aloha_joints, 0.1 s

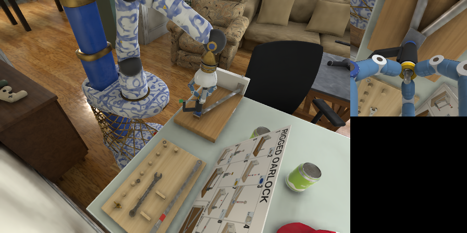R joints 35 11 39 111 -7 64 12, 432 5 903, -5 0 -100, 100 -8 -6, 19, tips 0 -19 132, 15 8 132, -14 7 131. Torso joints 395. Base. Camera 605 -551 1407, -32 59 -74, 87 49 2
[0.606, 0.189, 0.688, 1.938, -0.126, 1.115, 0.216, 0.13, 0.000, -0.019, 0.132, 0.015, 0.008, 0.132, -0.014, 0.007, 0.131, 0.395, 0.000, 0.000, 0.000]

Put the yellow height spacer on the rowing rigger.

[0.607, 0.191, 0.687, 1.941, -0.127, 1.110, 0.216, 0.15, 0.000, -0.020, 0.132, 0.017, 0.009, 0.132, -0.015, 0.008, 0.131, 0.395, 0.000, 0.000, 0.000]
